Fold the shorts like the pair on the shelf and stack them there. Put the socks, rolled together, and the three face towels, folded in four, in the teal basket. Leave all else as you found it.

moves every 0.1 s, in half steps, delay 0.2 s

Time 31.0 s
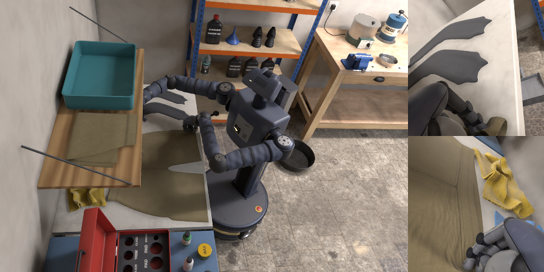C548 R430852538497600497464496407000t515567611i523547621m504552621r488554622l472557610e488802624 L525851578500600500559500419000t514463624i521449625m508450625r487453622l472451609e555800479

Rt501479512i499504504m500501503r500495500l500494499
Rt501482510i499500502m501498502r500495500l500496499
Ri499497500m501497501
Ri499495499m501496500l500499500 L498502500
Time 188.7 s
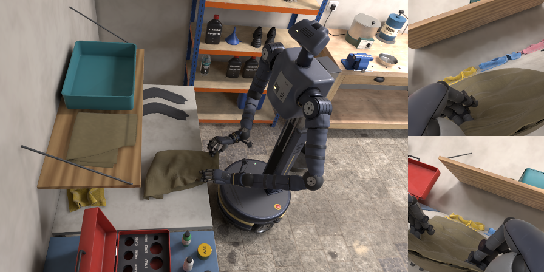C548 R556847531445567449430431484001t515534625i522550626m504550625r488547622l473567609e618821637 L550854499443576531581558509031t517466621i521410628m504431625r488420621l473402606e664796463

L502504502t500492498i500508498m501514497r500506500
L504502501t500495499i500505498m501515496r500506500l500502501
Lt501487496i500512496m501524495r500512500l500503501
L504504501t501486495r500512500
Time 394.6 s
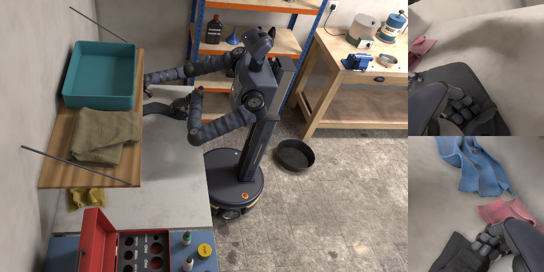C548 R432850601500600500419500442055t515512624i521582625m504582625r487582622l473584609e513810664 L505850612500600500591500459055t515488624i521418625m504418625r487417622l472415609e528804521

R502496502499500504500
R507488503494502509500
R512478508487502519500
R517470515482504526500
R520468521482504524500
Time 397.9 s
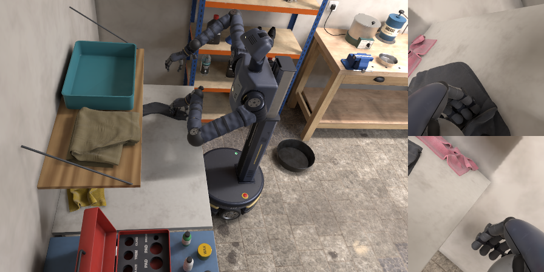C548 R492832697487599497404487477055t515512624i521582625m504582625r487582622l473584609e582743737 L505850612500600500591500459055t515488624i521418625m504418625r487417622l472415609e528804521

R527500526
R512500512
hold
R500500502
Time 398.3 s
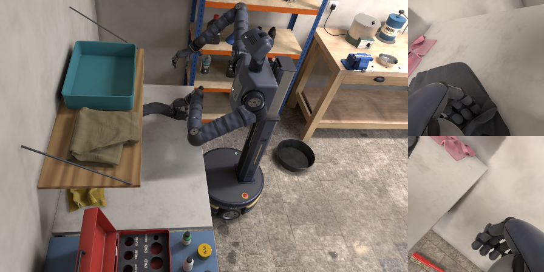C548 R501831705491600498403491480055t515512624i521582625m504582625r487582622l473584609e586735734 L505850612500600500591500459055t515488624i521418625m504418625r487417622l472415609e528804521

hold
hold
L502504498
L506508497
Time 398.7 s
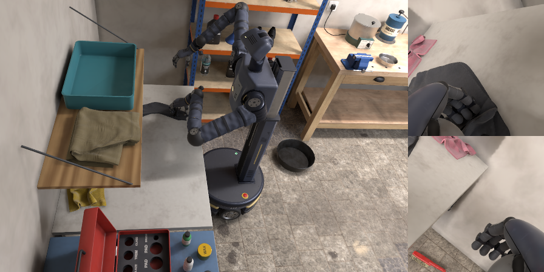C548 R501831705491600498403491479055t515512624i521582625m504582625r487582622l473584609e585734734 L505850612500600500591500459055t515488624i521418625m504418625r487417622l472415609e528804521

L506510497
L502510500
L502510500i500501500
L502510500
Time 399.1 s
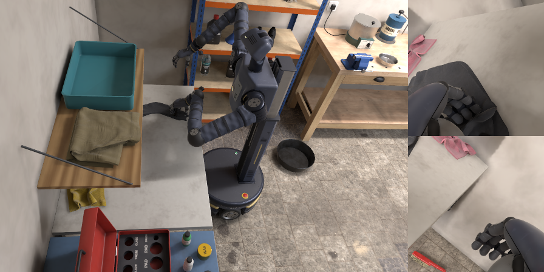C548 R501831705491600498403491479055t515512624i521582625m504582625r487582622l473584609e585734734 L506851612500600500591500459056t515488624i521417625m504417625r487417622l472415609e529805520

Li500501500
Lm501501501
hold
Li500501500
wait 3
Lt500497500i499503500m500503501r500502500l500502500
L500510500t500489500i500511500m500511500r500511500l500510500
L498510500t500488500i500512500m500512500r500512500l500511500
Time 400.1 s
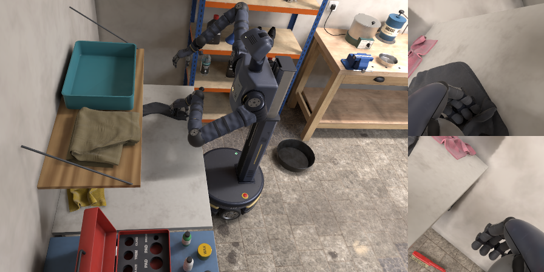C548 R501831705491600498403491479055t515512624i521582625m504582625r487582622l473584609e585734734 L505851612499600500591501459054t515488624i521418625m504418625r487418621l472416609e529805520

L498510500t500489500i500512500m500512500r500512500l500511500
L498510500t500490500i500512500m500511500r500510500l500510500
L498510500t500500499i500501500m500500501r500504500l500505500
L496510501t501493498i500505499m500502499r500504500l501504500
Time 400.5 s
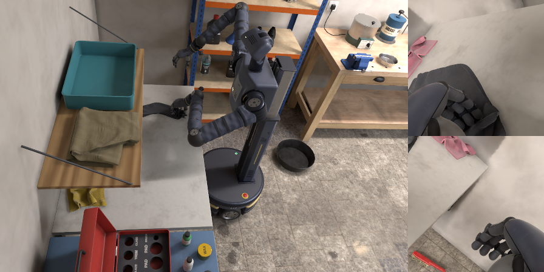C548 R501831705491600498403491479055t515512624i521582625m504582625r487582622l473584609e585734734 L504851613499600500591501459029t515475624i521430625m504431625r487432622l472429610e528805521

L496510501t500497500i500505500m500503500r500502500l501502500
L494510501t500498501i500503501
L494508501t500499501i500503500
L496510501t500496499r500504500l500505500
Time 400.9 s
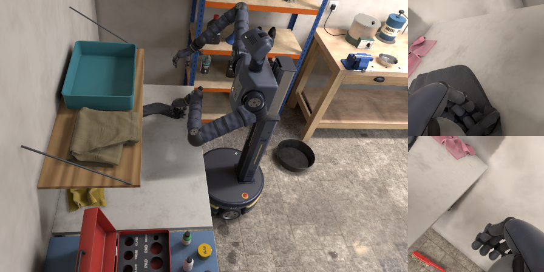C548 R501831705491600498403491479055t515512624i521582625m504582625r487582622l473584609e585734734 L503851613499600500591501459021t515472624i521436625m504436624r487436622l473434610e528805521

L496510501t501487497i500506499m500502500r500505500
L494510501t500498500i500499501m500499501r500502500l500502500
L494510501t501493498i500502499m500500501r500502500l500502500
L496508501t500504501i500497501m500497501r500496500l500496500
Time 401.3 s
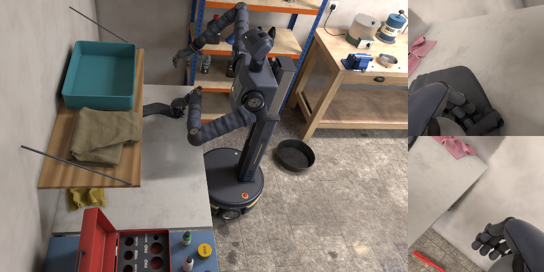C548 R501831705491600498403491479055t515512624i521582625m504582625r487582622l473584609e585734734 L502851614499600500591501459011t515466623i521440624m504439624r487440622l473438610e528804522

L496510501t500504501
Lt500505502i500495502m500495502
Lr500499500
Lt500502501i500494502m500495503
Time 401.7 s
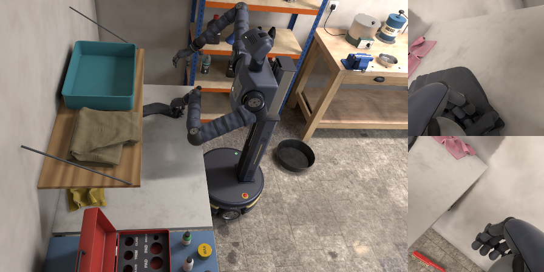C548 R501831705491600498403491479055t515512624i521582625m504582625r487582622l473584609e585734734 L502851614500600500591500459016t515470625i521440624m504438624r487436622l473434610e528804522

Li500493502
Lt501502500
Lt501501500m499495502
Lt501496500i500498502m499499502r500503500l500503500
L498510500t500494500i500503501m500504501r500505500l500506500
L494510501t500493499i500504500r500505500
Lt500493500i500507500m500505500r500505500l500506500
Lt500493500i500506500m500505500r500505500l500506500
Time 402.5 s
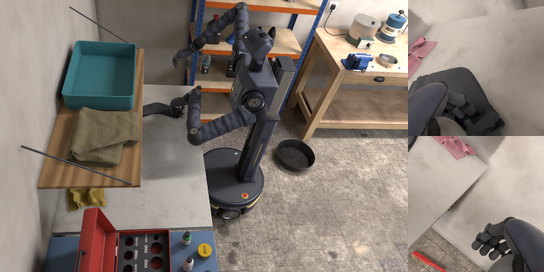C548 R501831705491600498403491479055t515512624i521582625m504582625r487582622l473584609e585734734 L501851614499600500591501459013t515468625i521440626m504440626r487440622l472438610e528804522

Li500506500m500505500r500505500l500506500
Lt501491499i500502499m500505500r500506500l500506500
Lt501496499m500506500r500506500l500506500
Lm500506499r500506500l500505499
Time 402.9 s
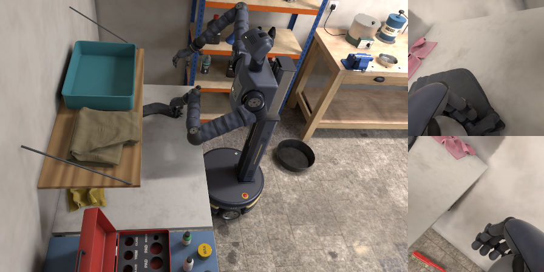C548 R501831705491600498403491479055t515512624i521582625m504582625r487582622l473584609e585734734 L501851614499600500591501459006t514466626i521445627m504445626r487445622l472445610e528804523

Lt501487496i500508498m500502498
Lt502477492i500512496m501503497
Lt503470488i499516494m501505496
Lt503470488
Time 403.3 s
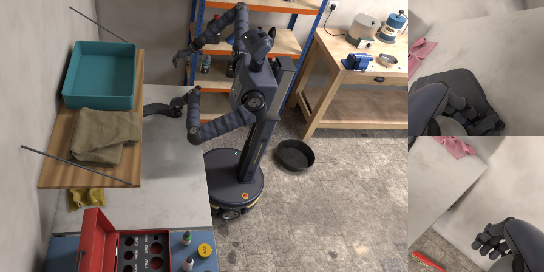C548 R501831705491600498403491479055t515512624i521582625m504582625r487582622l473584609e585734734 L501851614499600500591501459004t514465626i521445626m504447625r487452622l472451609e527804523

Lm500507497
hold
L500500500500500500500
L500502500500500498500
L498502500497500494500
L496492503494500489500
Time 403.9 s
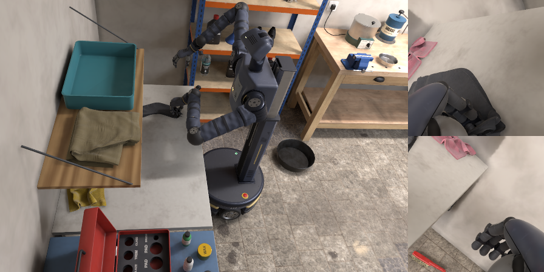C548 R501831705491600498403491479055t515512624i521582625m504582625r487582622l473584609e585734734 L501850614499600500591501459003t514463625i521445626m504445626r487452622l472451609e528804523

L492480503493500485500
L487476504493500483500
L485478507491500483500
L481480507491500481500
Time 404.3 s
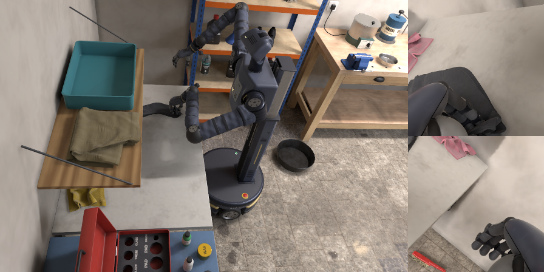C548 R501831705491600498403491479055t515512624i521582625m504582625r487582622l473584609e585734734 L500848615508600497591491459003t514463625i521445626m504445626r487452622l472451609e525801526

L479482510490500477500
L477488510489500475500
L475494511489500475500
L474500511490500477500
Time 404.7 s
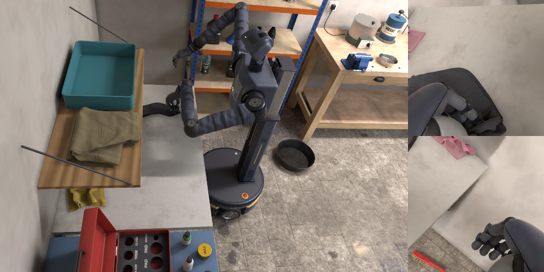C548 R501831705491600498403491479055t515512624i521582625m504582625r487582622l473584609e585734734 L496844616523597489588474460003t514463625i521446626m504445626r487452622l472451609e522796533

L474504511490500477500
L474508511490500477500
L475510511490500479500
L479516510491500483500e494482546
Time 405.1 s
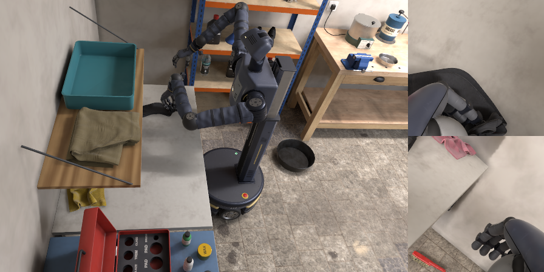C548 R501831705491600498403491479055t515512624i521582625m504582625r487582622l473584609e585734734 L492844618540590482582456463002t514463625i521446626m504446626r487452622l472451609e520794543

L481520507493500485500e493476542
L485518505496500489500e497484531
L491512504497500494500
L496506501
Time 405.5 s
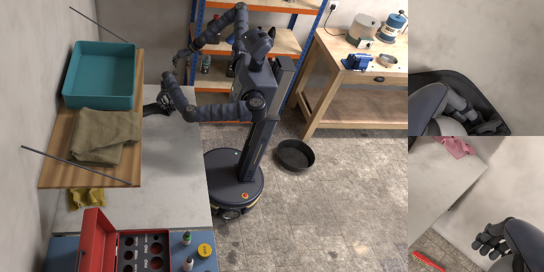C548 R501831705491600498403491479055t515512624i521582625m504582625r487582622l473584609e585734734 L487847620552583477575444466002t514463625i521446626m504446625r487452622l472451609e519791552

hold
hold
hold
hold
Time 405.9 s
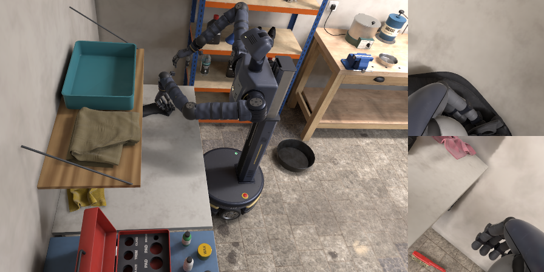C548 R501831705491600498403491479055t515512624i521582625m504582625r487582622l473584609e585734734 L487848620553582476574442467002t514463625i521446626m504446625r487452622l472451609e519791553

hold
L500498500500500502500t503481492i499507496m500502498r499495501l499495501
L500494500503500506500t501500498i500493500m500490500r499483501l498486502
L500492500505500507500t501515499i500483500m500484500r499478501l500476501
L500492500506500509500t501519500i500481500m501485500r500478500
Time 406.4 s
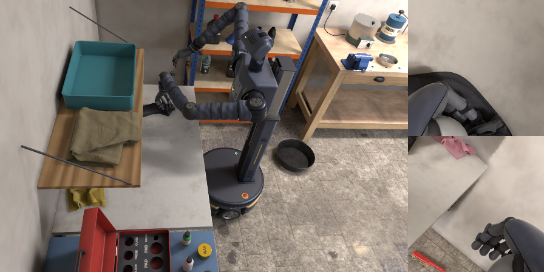C548 R501831705491600498403491479055t515512624i521582625m504582625r487582622l473584609e585734734 L487848620551583477576444466004t514463625i521444625m504443625r487447623l471446610e519791552

L498494500506500511500t500519500i500484499m500487500r501488499
L496496501506500513500t500508500i500493500m500494500r501494499l501493499
L496496501507500515500t500502500i500499500r501498499l501496499
L494496501507500517500t500499500
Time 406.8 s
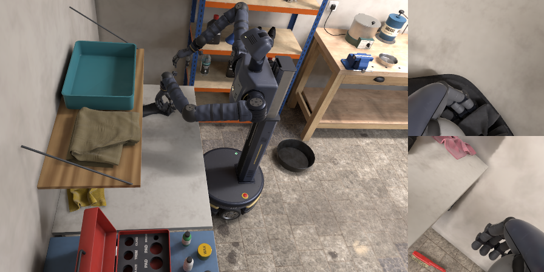C548 R501831705491600498403491479055t515512624i521582625m504582625r487582622l473584609e585734734 L486847621544588480580452464041t515482624i521425625m504426625r487426622l472426610e519791548

L492496503509500519500i500501500
L489498504510500521500
L487498506510500521500
L485498507509500519500
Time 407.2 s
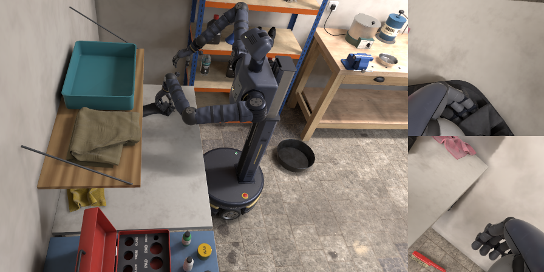C548 R501831705491600498403491479055t515512624i521582625m504582625r487582622l473584609e585734734 L484846622531594486585466461040t515481624i521426625m504426625r488425622l473423609e519791543

L483498507507500519500
L479498508507500517500
L477500508507500515500
L474500511506500513500
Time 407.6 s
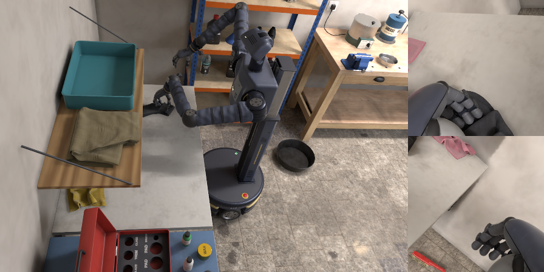C548 R501831705491600498403491479055t515512624i521582625m504582625r487582622l473584609e585734734 L479846623518598492589480459040t515481624i521426626m504426625r488425622l473423609e519792541

L474500511506500511500
L479500508506500511500
L487494504506500511500
L496474501504500511500e498486488
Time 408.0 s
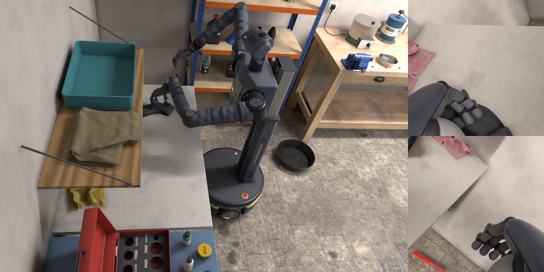C548 R501831705491600498403491479055t515512624i521582625m504582625r487582622l473584609e585734734 L474846626509599496590490459040t515481624i521426626m504426625r488425622l473423609e520793541

L502452500504500511500e495474485
L508450497504498511500
L515462493506498513500
L530474486506500513500
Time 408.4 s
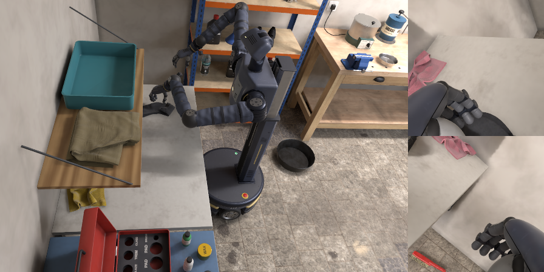C548 R501831705491600498403491479055t515512624i521582625m504582625r487582622l473584609e585734734 L473838626501600499591499459040t515481624i521426626m504426625r488425622l473423609e519790538

L547482479506500513500
L566488472506498513500
L574492468506498513500
L561496475504498511500e512508463
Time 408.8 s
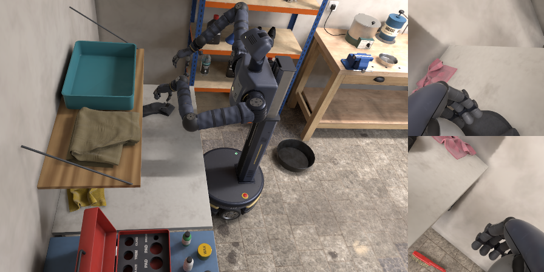C548 R501831705492600498403491479055t515512624i521582625m504582625r487582622l473584609e585734734 L482834622490599504591511460040t515481624i521426626m504426625r488425622l473423609e521791529

L542500484503500508500
L521502492
hold
hold
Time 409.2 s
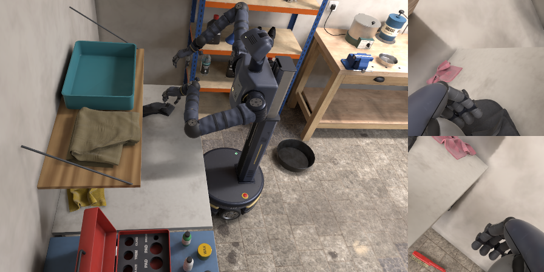C548 R501831705491600498403491479055t515512624i521582625m504582625r487582622l473584609e585734734 L492833618484598508590518461040t515481624i521426626m504426625r488425622l473423609e523792523

hold
L498504500498498498500t500496500i500505500m500504500r500504500l500504500
L498510498497498496500t500495500m500505500r500505500l500505500
L499522494497498494500t500499500i500501500m500501500
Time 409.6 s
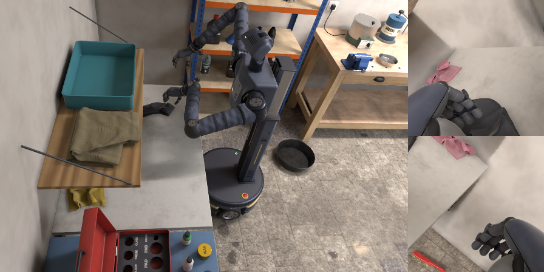C548 R501831705491600498403491479055t515512624i521582625m504582625r487582622l473584609e585734734 L492834618485599507591517461039t515480624i521427626m504426625r488426622l473424609e523792524

L499530492497498494500t500493499i500503499m500502499
L499532492497498494500t500498500i500501500m500501500
L497530494497498494500t500494499i500505499m500503500
L498528498t501489497i500507498m500504499
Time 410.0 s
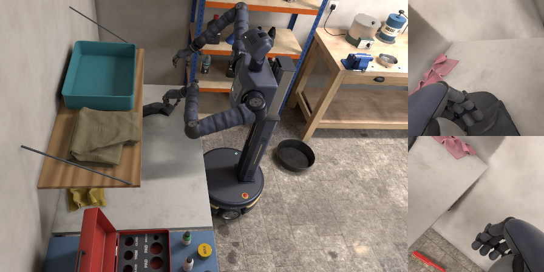C548 R501831705491600498403491479055t515512624i521582625m504582625r487582622l473584609e585734734 L491839617488599504592512462029t515474624i521431625m504430625r488430622l473428609e524795524

L500526500500500498500t500502500i500499500m500500501
L500524500m500499500e502506500
L498524498m500498501
L498522498
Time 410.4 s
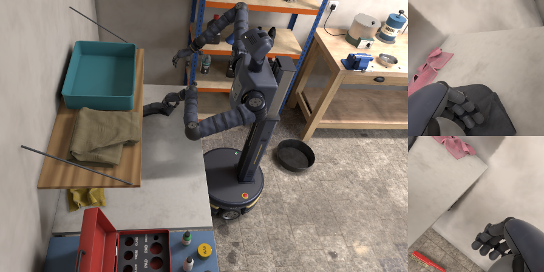C548 R501831705491600498403491479055t515512624i521582625m504582625r487582622l473584609e585734734 L491846616490599503592510462028t515474624i521431625m504431625r488430622l473428609e524797524

L500520500
L498512500
L498506500
L500504500
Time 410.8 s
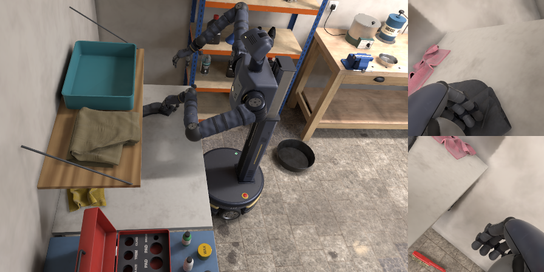C548 R501831705491600498403491479055t515512624i521582625m504582625r487582622l473584609e585734734 L491849616490599504592510462030t515476624i521431625m504431625r488430622l473428609e525799524

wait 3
Li500500501
hold
L500504500
hold
Li500499500
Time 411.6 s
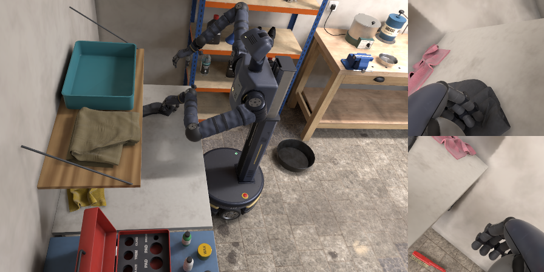C548 R501831705491600498403491479055t515512624i521582625m504582625r487582622l473584609e585734734 L491849616490599504592511462030t515476624i521431626m504431625r488430622l473428609e525799524

L500504500m501499500
hold
hold
L500504500m500499500
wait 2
L498504500t500494501i500506500m500504501r500505500l500505500
L496504501t500491501m500509501
L496504501t500496500i500506499m500504500r500505500l500505500
L496504501t500495500i500505500m500506500r500505500l500505500
L496504501t500493498i500506499m500502499r500508500l500509500
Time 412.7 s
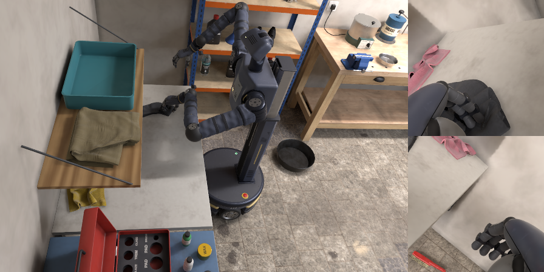C548 R501831705491600498403491479055t515512624i521582625m504582625r487582622l473584609e585734734 L490850617490599504592511462019t515470625i521435626m504436626r488434622l472432609e525799524

L496504503t501484495i499509497m500504498
L496506503t502479492i499512496m500506498r500506500l500506500
L496506501t502486495i499509497m500504499
L498504500t501491497i500507498
